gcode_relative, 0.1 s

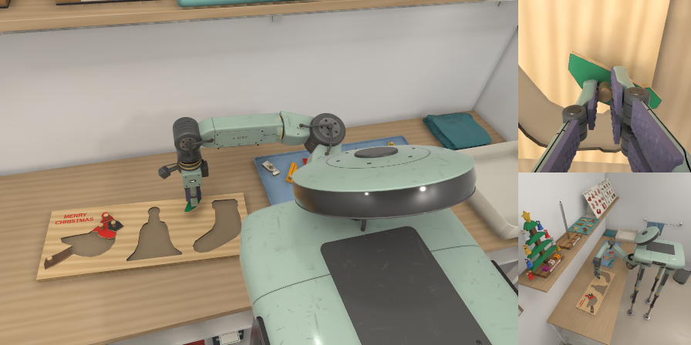R 584 225 79, -1 -1 -100, 100 -3 -1, 11. Base. Camera -183 288 976, 66 -22 -72, -26 -96 6

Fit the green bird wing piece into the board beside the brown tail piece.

G91 G1 X-2.2 Y26.3 Z-0.4 A0.0 B-0.1 C-4.8 S7.6
